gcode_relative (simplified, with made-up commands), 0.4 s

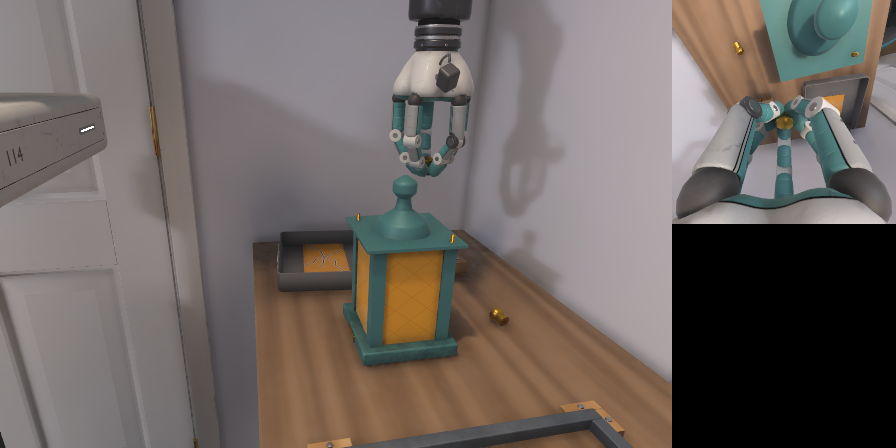R 612 96 218, 0 0 -100, -36 93 0, 11, tips 0 -14 146, 14 -5 146, 9 11 147, -8 11 146, -12 -4 146. Base. Camera 369 -463 342, 19 92 -34, 98 -19 1

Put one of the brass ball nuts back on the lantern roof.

G91 G1 X-85.8 Y-23.3 Z-7.5 A0.0 B0.0 C0.0 S0.0
